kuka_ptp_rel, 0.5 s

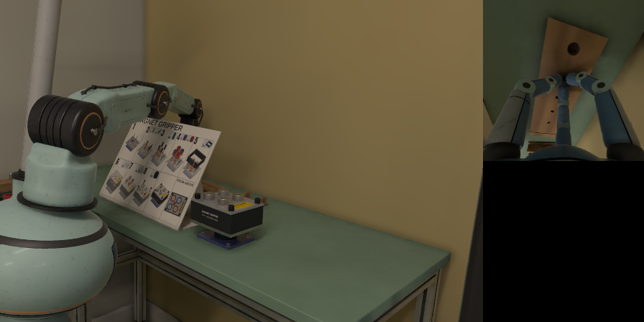R joints -50 75 25 -6 71 49, 446 560 35, 3 5 -100, 100 3 3, 8, tips 0 -11 146, 11 7 146, -11 6 146. Torso joints 268. Base. Camera -120 -1060 472, 42 88 -22, 90 -43 5

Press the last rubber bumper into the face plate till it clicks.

PTP_REL {A1 -0.02, A2 -4.44, A3 6.85, A4 0.21, A5 -3.92, A6 0.19}
GRIP(0.0)
